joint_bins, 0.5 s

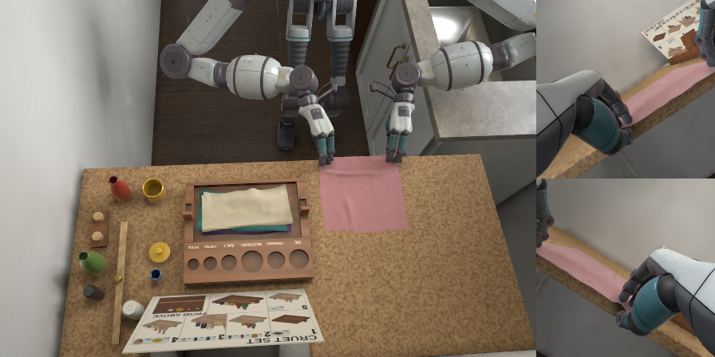R joints 52 46 -58 138 -20 -69 69, 606 -67 6, 60 12 -79, 78 13 61, 18, tips 21 40 153, 30 77 154, 5 79 155. L joints 98 62 -109 140 -23 -74 101, 601 152 6, 61 -8 -79, -78 11 -62, 10, tips 22 -47 151, 30 -76 154, 6 -79 154. Torso joints 437. Base. Camera 1214 -303 1214, -40 4 -91, 3 100 3

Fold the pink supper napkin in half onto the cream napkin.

128 128 128 128 128 128 128 34 128 128 128 128 128 128 129 126 127 128 128 128 128 128 128 128 17 128 133 130 128 125 129 128 127 129 128 128 128 128
